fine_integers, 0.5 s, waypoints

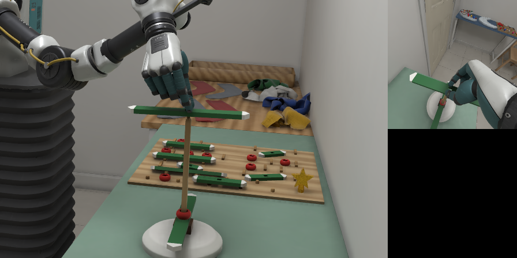R 616 -551 288, 39 4 -92, 0 -100 -4, 3, tips 15 32 124, 16 56 125, 7 45 63, -10 43 56, -22 41 51. Base. Camera 748 -1514 513, -12 96 -27, 99 14 5
61607,-55054,28809,-30358,164,-6219,339,1504,3211,12426,1632,5591,12501,662,4510,6340,-1001,4280,5624,-2195,4143,5138,0,0,0

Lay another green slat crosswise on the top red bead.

61599,-55046,27267,-30373,142,-6218,0,1577,3812,12215,1712,4979,12295,659,4512,6354,-1014,4229,5672,-2158,4144,5133,-5,0,-4
